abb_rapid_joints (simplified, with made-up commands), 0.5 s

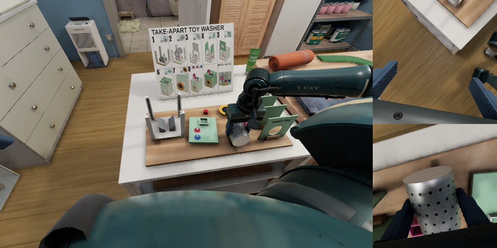R joints 73 87 -93 123 -102 74 -121, 325 -378 68, 1 0 -100, 37 93 0, 63. L joints 129 53 -104 119 -69 75 -16, 412 154 338, 26 -25 -93, -96 -19 -22, 110. Torso joints 370. Base. Head -29 49. Camera 97 -38 523, 58 -32 -75, -48 -88 0
T_ROB_R: MoveAbsJ [73.2,87.2,-92.9,123.1,-102.1,73.7,-120.8], v10, fine, tool0;
T_ROB_R: g_MoveTo 62.6;
T_ROB_L: MoveAbsJ [129.5,53.4,-104.4,118.6,-68.7,74.5,-16.2], v10, fine, tool0;
T_ROB_L: g_MoveTo 110.0;
Set_torso [370.4];
Set_base [0.0,0.0,0.0];
Set_head [-29.0,48.9];

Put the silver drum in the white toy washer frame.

T_ROB_R: MoveAbsJ [82.6,80.1,-88.5,123.0,-94.5,85.6,-86.8], v200, fine, tool0;
T_ROB_R: g_MoveTo 59.0;
T_ROB_L: MoveAbsJ [129.3,53.5,-104.5,118.8,-68.9,74.3,-16.2], v10, fine, tool0;
Set_torso [372.1];
Set_base [-0.2,0.0,0.0];
